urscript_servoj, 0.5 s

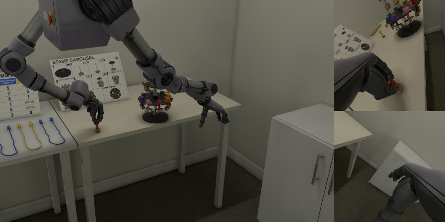R joints 33 -16 36 152 35 -158, 604 17 890, 0 0 -100, 100 0 0, 96, tips 15 -12 123, 26 105 124, 5 106 125, -16 106 122, -40 102 103. L joints -47 5 100 -44 -32 78, 153 346 864, 0 0 -100, -77 -64 0, 17, tips 15 -29 124, 22 -61 125, 5 -63 125, -11 -40 63, -27 -38 57. Torso joints 668. Base. Camera -311 -1171 1608, 45 80 -41, 87 -49 1
servoj([0.5771, -0.2760, 0.6305, 2.6523, 0.6168, -2.7512]) # right
rq_move(0) # right
set_thumb([0.015, -0.012, 0.123]) # right
set_index([0.026, 0.105, 0.124]) # right
set_middle([0.005, 0.106, 0.125]) # right
set_ring([-0.016, 0.106, 0.122]) # right
set_little([-0.040, 0.102, 0.103]) # right
servoj([-0.8251, 0.0811, 1.7370, -0.7653, -0.5557, 1.3590]) # left
rq_move(209) # left
set_thumb([0.015, -0.029, 0.124]) # left
set_index([0.022, -0.061, 0.125]) # left
set_middle([0.005, -0.063, 0.125]) # left
set_ring([-0.011, -0.040, 0.063]) # left
set_little([-0.027, -0.038, 0.057]) # left
set_torso([0.668])
set_base([0.000, 0.000, 0.0000])

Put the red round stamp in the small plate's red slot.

servoj([-0.8452, 0.0808, 1.7902, -0.7330, -0.5809, 1.3195]) # left
rq_move(249) # left
set_thumb([0.016, -0.036, 0.122]) # left
set_index([0.022, -0.057, 0.123]) # left
set_middle([0.005, -0.059, 0.123]) # left
set_ring([-0.011, -0.041, 0.058]) # left
set_little([-0.027, -0.039, 0.053]) # left
